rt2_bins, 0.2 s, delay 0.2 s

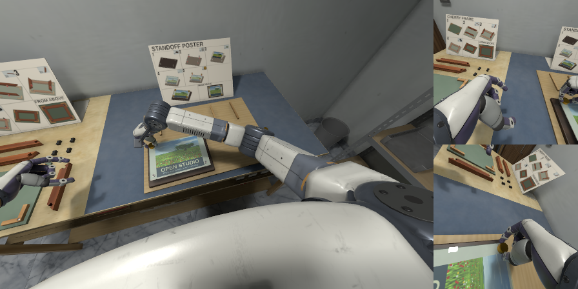R 527 167 67, 0 0 -100, 55 83 0, 6, tips 5 32 125, 25 59 126, 6 45 70, -10 42 61, -21 41 56. L 428 401 150, 28 -58 -77, -90 -44 0, 38, tips 11 -9 124, 21 -88 125, 5 -36 72, -9 -34 63, -20 -35 59. Base. Head -15 56. Camera 119 -18 585, 54 -14 -83, -26 -97 0

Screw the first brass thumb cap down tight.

0 128 128 128 128 128 128 255 130 129 127 127 129 128 128 128 128 128 128 128 128 128 128 128 128 128 128 128 128 156 128 128 128 128 128 128 128 128 128 128 128 128 128 128 128 128 128 128 128 128
